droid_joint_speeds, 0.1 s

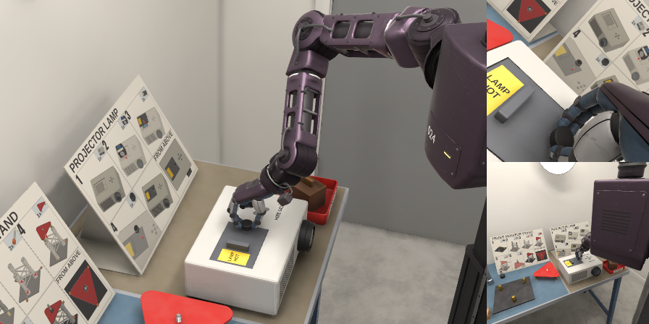R joints 58 62 -116 114 4 -63 120, 376 -281 926, 0 0 -100, 90 -43 0, 18, tips 13 24 104, 19 54 105, 5 55 105, -9 36 47, -19 35 42. Torso joints 873. Base. Camera 641 911 1926, -17 -81 -57, -98 19 2

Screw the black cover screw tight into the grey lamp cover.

[0.02, -0.03, -0.02, -0.01, 0.10, -0.11, 0.11, 0.96, 0.000, 0.000, 0.000, 0.000, 0.000, 0.000, 0.000, 0.000, 0.000, 0.000, 0.000, 0.000, 0.000, 0.000, 0.000, -0.001, 0.000, 0.000, 0.00]
